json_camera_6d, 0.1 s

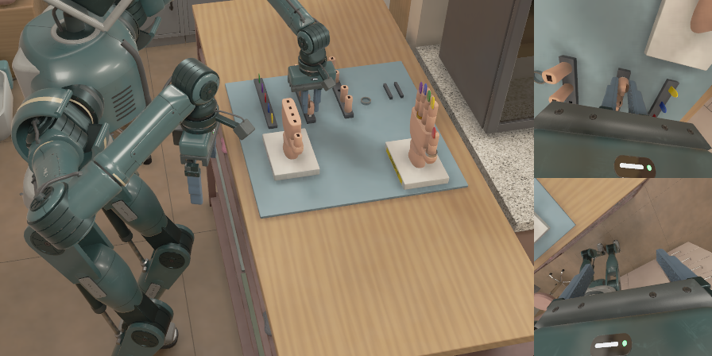R -114 -7 1421, 1 71 70, -15 70 -70, 110. L 110 -180 2002, 0 71 71, -98 14 -14, 18. Base. Camera 2215, 0 -71 -70
{"right": {"position": [-0.114, -0.007, 1.421], "rotation": [0.989, 0.100, -0.111, -0.149, 0.696, -0.703], "gripper": 0.110}, "left": {"position": [0.110, -0.180, 2.002], "rotation": [0.201, 0.693, -0.692, -0.980, 0.144, -0.140], "gripper": 0.018}, "base": [0.000, 0.000, 0.000]}

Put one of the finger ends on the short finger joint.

{"right": {"position": [-0.114, -0.007, 1.421], "rotation": [0.989, 0.100, -0.111, -0.149, 0.696, -0.703], "gripper": 0.110}, "left": {"position": [0.109, -0.201, 1.974], "rotation": [0.201, 0.693, -0.692, -0.980, 0.144, -0.140], "gripper": 0.000}, "base": [0.000, 0.000, 0.000]}
